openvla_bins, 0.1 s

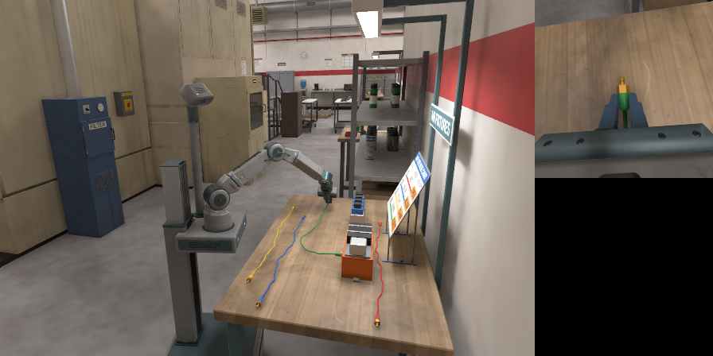R 376 141 2197, 22 61 76, 94 7 -33, 14. Base. Camera 800, -3 -96 -28

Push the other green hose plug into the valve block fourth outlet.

125 125 112 129 146 133 0 128 128 128
